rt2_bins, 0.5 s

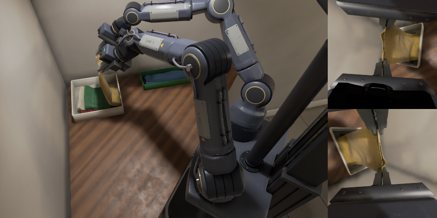R 699 -46 266, 54 41 -73, 53 51 68, 2. L 627 31 265, 68 22 -70, -53 -51 -68, 2. Base. Camera 99 519 889, 28 -55 -78, -87 -49 4

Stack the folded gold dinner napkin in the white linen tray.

0 148 146 120 132 123 128 245 148 147 121 133 123 128 247 128 128 128
